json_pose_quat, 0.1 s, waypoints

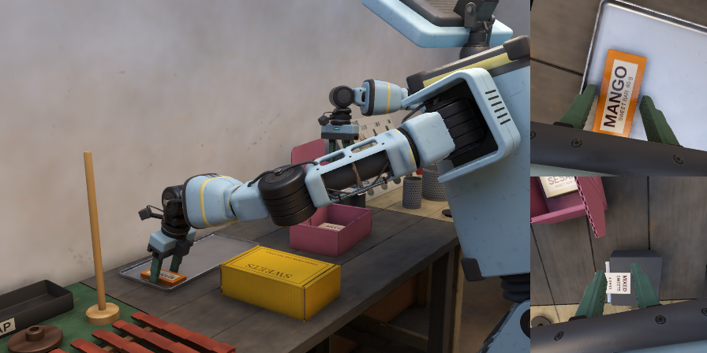R 558 -240 181, -4 13 -99, 100 7 -3, 33. L 659 438 19, 34 2 -94, 3 -100 -1, 58. Base. Camera -307 1321 572, 58 -78 -24, -81 -59 -2
{"right": {"position": [0.558, -0.240, 0.181], "rotation": [0.058, -0.682, -0.728, -0.035], "gripper": 0.033}, "left": {"position": [0.659, 0.438, 0.019], "rotation": [0.005, -0.985, -0.016, -0.172], "gripper": 0.058}, "base": [0.000, 0.000, 0.000]}

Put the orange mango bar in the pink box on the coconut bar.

{"right": {"rotation": [0.059, -0.685, -0.725, -0.033]}, "left": {"position": [0.659, 0.438, 0.020], "rotation": [0.005, -0.985, -0.021, -0.173], "gripper": 0.045}, "base": [-0.001, 0.000, 0.000]}
